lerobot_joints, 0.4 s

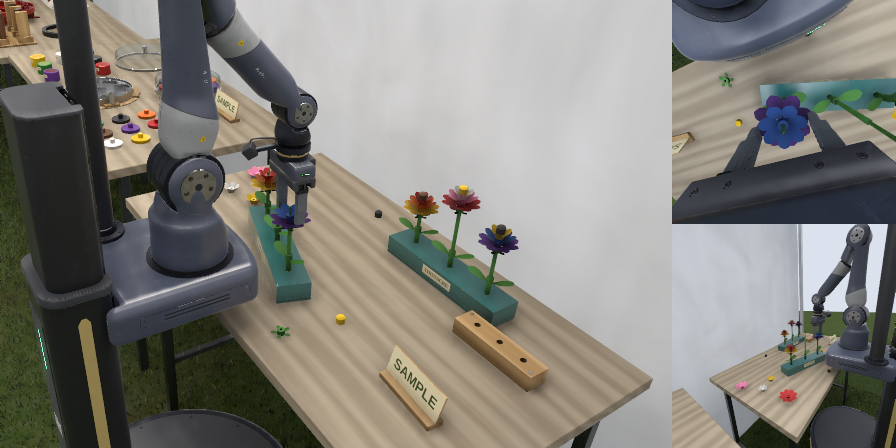R joints 2 8 131 1 41 2, 279 -6 194, 0 1 -100, 8 100 1, 68. Torso joints 550. Base. Camera -359 -1013 876, 52 69 -51, 82 -57 6
{"j1.pos": 2.2, "j2.pos": 7.6, "j3.pos": 131.0, "j4.pos": 0.7, "j5.pos": 41.1, "j6.pos": 1.6, "grip.pos": 62, "t1.pos": 549.7, "forward.pos": 0.0, "left.pos": 0.0, "turn_left.pos": 0.0}

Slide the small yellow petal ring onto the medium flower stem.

{"j1.pos": 2.2, "j2.pos": 6.4, "j3.pos": 130.6, "j4.pos": 0.7, "j5.pos": 42.7, "j6.pos": 1.6, "grip.pos": 71, "t1.pos": 549.7, "forward.pos": 0.0, "left.pos": 0.0, "turn_left.pos": 0.0}
